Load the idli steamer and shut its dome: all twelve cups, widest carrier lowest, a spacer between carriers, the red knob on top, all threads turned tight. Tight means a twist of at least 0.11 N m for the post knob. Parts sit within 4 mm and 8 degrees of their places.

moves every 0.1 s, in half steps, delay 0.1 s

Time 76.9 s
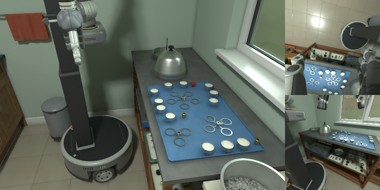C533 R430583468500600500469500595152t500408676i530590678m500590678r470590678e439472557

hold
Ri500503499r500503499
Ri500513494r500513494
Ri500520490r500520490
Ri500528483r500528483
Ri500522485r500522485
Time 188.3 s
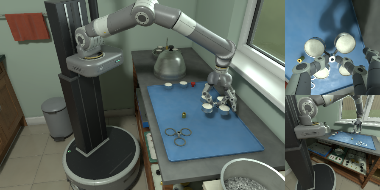C533 R593654484500600499595499468015t500479675i530595676m500517678r470594676e504542489

R483464585501486502500
R483464585502484499500
R483466585502484499500
R483468585501484502500
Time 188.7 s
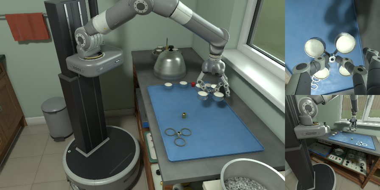C533 R590647500501600500598499478015t500479675i530595676m500517678r470594676e501532496

R484470587501484502500
R484470587500484500500
R482470588500482500500e493478526
R484470587501482502500
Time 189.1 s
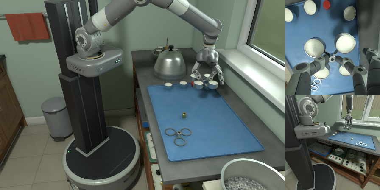C533 R585640522501600499600499493015t500479675i530595676m500517678r470594676e499526503

R485470585501484502500
R484470587501484502500
R482470588502484499500
R482470588502484499500
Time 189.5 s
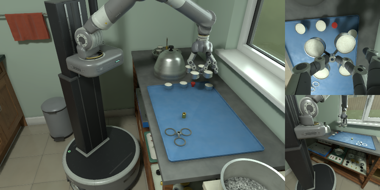C533 R582634542500600500600500505015t500479675i530595676m500517678r470594676e498522510

R483470585501486502500
R484468587501488502500
R485468585500488500500
R485470578500490500500
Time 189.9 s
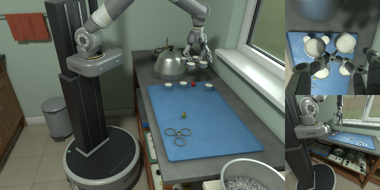C533 R578629558500600500599500514015t500479675i530595676m500517678r470594676e498519518

R486472571500492500500
R488478560
R490484548502498499500
R495490532
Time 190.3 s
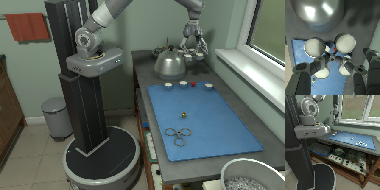C533 R575624573500600500598500519015t500479675i530595676m500517678r470594676e497518525

R496496518
hold
R499498503
hold
